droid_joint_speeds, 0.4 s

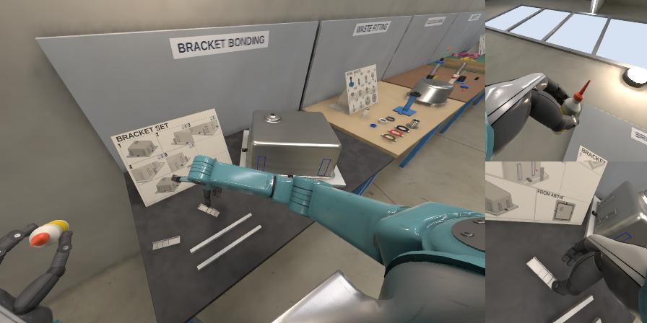R joints 53 17 -59 84 23 -98 94, 532 -123 857, -12 19 -97, 70 -68 -22, 46, tips 15 16 124, 21 77 126, 4 77 126. L joints -21 9 -9 132 40 24 18, 406 193 1109, 86 -48 18, -27 -72 -65, 30, tips 15 -23 124, 21 -67 126, 4 -68 125. Torso joints 338. Base. Head -28 42. Camera 132 -39 1400, 65 -35 -67, -47 -88 0

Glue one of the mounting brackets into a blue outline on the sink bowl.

[0.01, -0.46, -0.29, -0.60, -0.51, -0.05, 0.40, 0.52, 0.000, 0.000, 0.000, 0.000, 0.000, 0.000, 0.000, 0.000, 0.000, 0.00, 0.00, 0.00, 0.00, 0.00, 0.00, 0.00, 0.84, 0.000, 0.000, 0.000, 0.000, 0.000, 0.000, 0.000, 0.000, 0.000, 0.000, 0.000, 0.000, 0.000, 0.00, 0.00]
